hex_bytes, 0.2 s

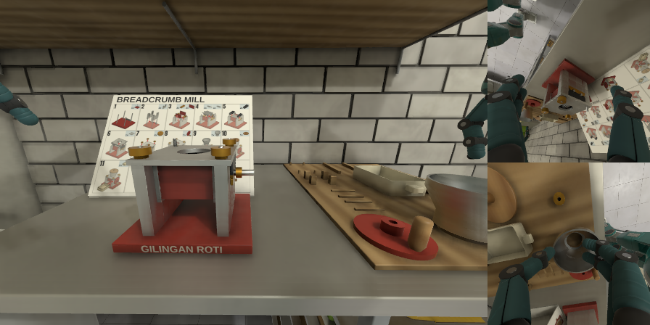R 395 46 245, -3 100 -2, -17 -2 -99, 41, tips 0 -30 146, 12 28 146, -12 29 146. L -253 -10 166, 34 91 24, -57 0 82, 126, tips 0 75 146, 12 -74 146, -12 -74 147. Base. Head -20 14. Camera 187, 0 24 97, 100 0 0

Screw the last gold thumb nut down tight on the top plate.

A127DB8B27EC7FA5E0ABA800800800800800800800800800800800800800800800000800800800800800800800800800800800800800800
